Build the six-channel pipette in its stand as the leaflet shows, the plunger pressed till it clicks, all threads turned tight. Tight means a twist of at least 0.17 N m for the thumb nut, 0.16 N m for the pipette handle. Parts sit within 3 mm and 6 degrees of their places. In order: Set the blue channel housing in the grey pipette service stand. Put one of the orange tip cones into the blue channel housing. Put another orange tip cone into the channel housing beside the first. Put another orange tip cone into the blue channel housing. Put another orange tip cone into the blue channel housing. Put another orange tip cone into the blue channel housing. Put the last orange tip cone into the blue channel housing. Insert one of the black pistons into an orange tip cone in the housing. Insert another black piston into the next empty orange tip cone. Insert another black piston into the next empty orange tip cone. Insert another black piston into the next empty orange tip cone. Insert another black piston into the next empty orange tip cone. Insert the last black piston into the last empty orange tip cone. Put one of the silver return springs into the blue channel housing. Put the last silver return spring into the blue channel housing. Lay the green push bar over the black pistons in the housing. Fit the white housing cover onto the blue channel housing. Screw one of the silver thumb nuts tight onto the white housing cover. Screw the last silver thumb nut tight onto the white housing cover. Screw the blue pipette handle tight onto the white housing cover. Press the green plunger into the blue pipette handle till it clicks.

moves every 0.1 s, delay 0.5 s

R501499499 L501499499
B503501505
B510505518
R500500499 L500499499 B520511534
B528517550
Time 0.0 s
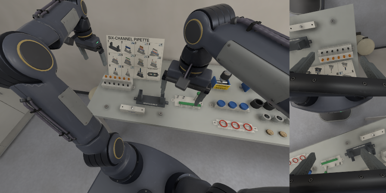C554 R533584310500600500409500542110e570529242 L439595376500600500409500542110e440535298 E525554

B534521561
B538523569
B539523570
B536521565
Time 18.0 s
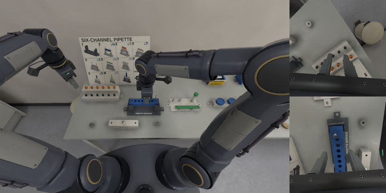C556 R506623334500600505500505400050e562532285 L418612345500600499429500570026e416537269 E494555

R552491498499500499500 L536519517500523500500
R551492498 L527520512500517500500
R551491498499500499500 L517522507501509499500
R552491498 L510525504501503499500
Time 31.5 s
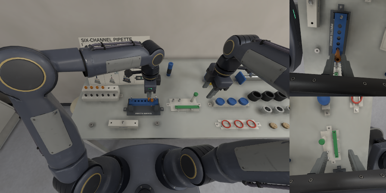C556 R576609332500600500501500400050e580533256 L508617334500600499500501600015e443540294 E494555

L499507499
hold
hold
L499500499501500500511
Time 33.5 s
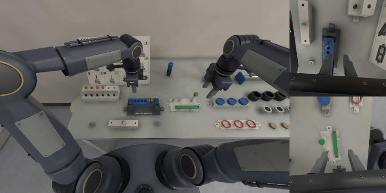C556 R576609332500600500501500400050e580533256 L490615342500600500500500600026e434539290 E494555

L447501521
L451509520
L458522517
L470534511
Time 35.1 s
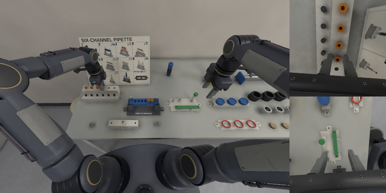C556 R576609332500600500501500400050e580533255 L437640364500600500500500600026e415550295 E494555

hold
hold
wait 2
L500486499
L500472499
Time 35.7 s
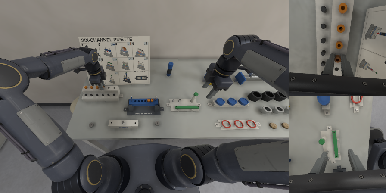C556 R576609332500600500501500400050e580533255 L437640364500600500500500600015e415550295 E494555

R500499498 L501457499
L503450498
L516452492
L530463486
L543477480
L549487477
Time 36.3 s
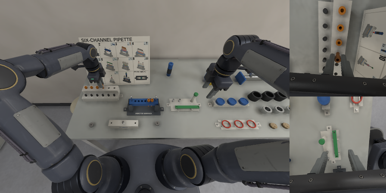C556 R576609332500600500501500400050e580533255 L437632364500600500500500600015e416548294 E494555

L552493475
L553494475
L553495476
L553495476
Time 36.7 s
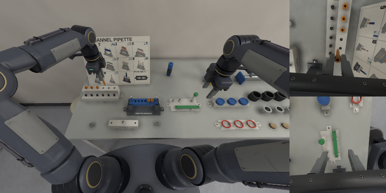C556 R576609332500600500501500400050e580533255 L446615360500600500500500600015e419543288 E494555

L552495475
L552494475
L549496477
L544498480
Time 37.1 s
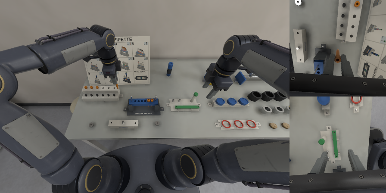C556 R576609332500600500501500400050e580533255 L467612350500600500500500600015e425540286 E494555

L534502483
L524507487
L512513493
L504516498
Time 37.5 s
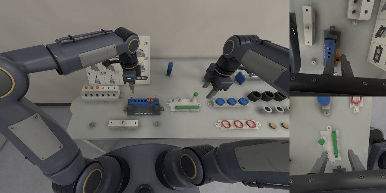C556 R576609332500600500501500400050e580533255 L489610340500600500500500600015e432538287 E494555

L499512500
hold
hold
hold
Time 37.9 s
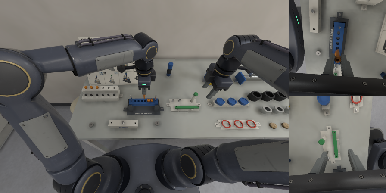C556 R576609332500600500501500400050e580533255 L503612334500600500500500600015e439538290 E494555

L499501499
L499503499
L499508499
L500513499
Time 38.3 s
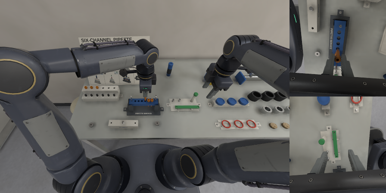C556 R576609332500600500501500400050e580533255 L503616334500600500500500600015e440539291 E494555

L500520499
L499525499
L499525499
L499520499
L499513498
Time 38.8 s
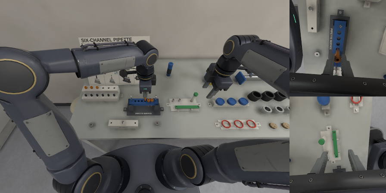C556 R576609332500600500501500400050e580533255 L503617334500600500500500600015e440539292 E494555

L499507499
hold
hold
L500500499
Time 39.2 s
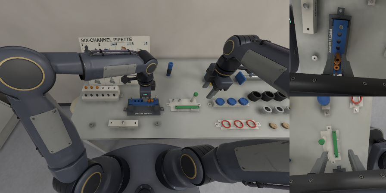C556 R576609332500600500501500400050e580533255 L503627334500600500500500600015e441541295 E494555

hold
L500500499500500500511
hold
L499500499
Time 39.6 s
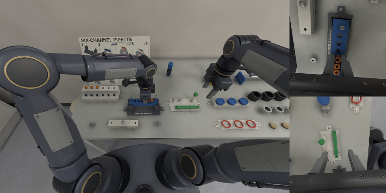C556 R576609332500600500501500400050e580533255 L503631334500600500500500600015e442542296 E494555

hold
L499497499
L499488499
L498476500
L489467503
L478464507
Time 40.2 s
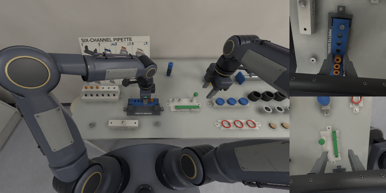C556 R576609332500600500501500400050e580533255 L503631334500600500500500600026e442542296 E494555

L464474513
L455486517
L450495519
L449498519
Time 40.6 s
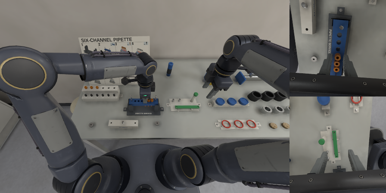C556 R576609332500600500501500400050e580533255 L503626334500600500500500600026e441541294 E494555

L448500519
L449500519
L449500519e482505497
L450499519
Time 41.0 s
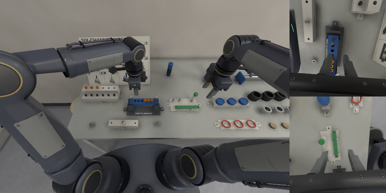C556 R576609332500600500501500400050e580533255 L492616338500600500500500600026e433539289 E494555

L449499519
L451500519
L450502519
L452506518
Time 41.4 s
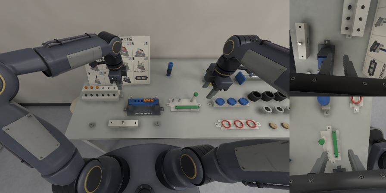C556 R576609332500600500501500400050e580533255 L471616347500600499500501600026e425539285 E494555

L460518514
L470531510
L482540506
L492542502
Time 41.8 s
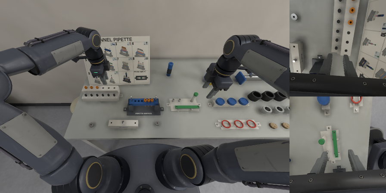C556 R576609332500600500501500400050e580533255 L448615356500600500500500600026e419541285 E494555

L499535500
L500526499
L500515499
L500506499
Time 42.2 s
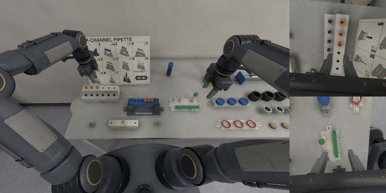C556 R576609332500600500501500400050e580533255 L431623363500600499500501600026e415546289 E494555

hold
hold
L500499499500500500485
hold
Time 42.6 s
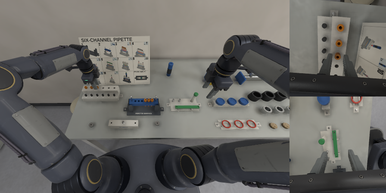C556 R576609332500600500501500400050e580533255 L429638364500600499500501600026e413549293 E494555

hold
hold
hold
hold
hold
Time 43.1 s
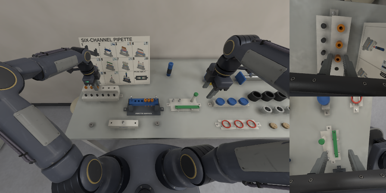C556 R576609332500600500501500400050e580533255 L429639364500600500500500600026e413550294 E494555

hold
L500488499
L500475499
L500460500
L502453499
L512454494
L525461489
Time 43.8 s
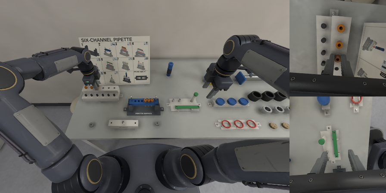C556 R576609332500600500501500400050e580533255 L429639364500600500500500600015e413550294 E494555

L537473483
L544486480500500500500
L548493479
L550494479
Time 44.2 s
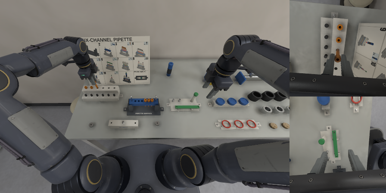C556 R576609332500600500501500400050e580533255 L429625364500600500500500600015e414546290 E494555

L550495478
L550495478
L549495478
L550495478
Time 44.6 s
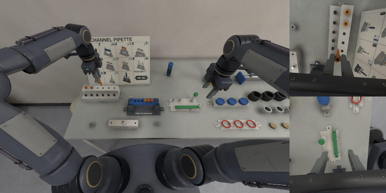C556 R576609332500600500501500400050e580533255 L443613358500600500500500600015e419541285 E494555

L548495478
L548495479
L545497480
L539499482
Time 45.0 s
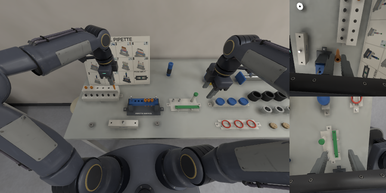C556 R576609332500600500501500400050e580533255 L463611349500600500500500600015e424539283 E494555

L530503486e511503509
L521508490
L510514495
L503516498
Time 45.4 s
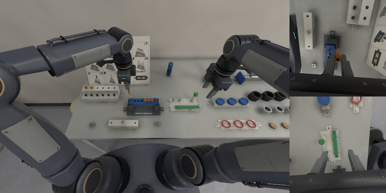C556 R576609332500600500501500400050e580533255 L484609340500600500500500600015e431537285 E494555

L499511499
hold
hold
hold
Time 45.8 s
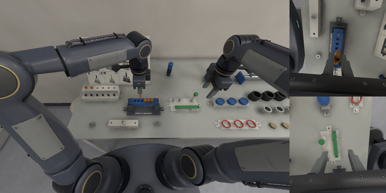C556 R576609332500600500501500400050e580533255 L498611334500600500500500600015e436538288 E494555

L500501499
L500503499
L499508499
L499513499
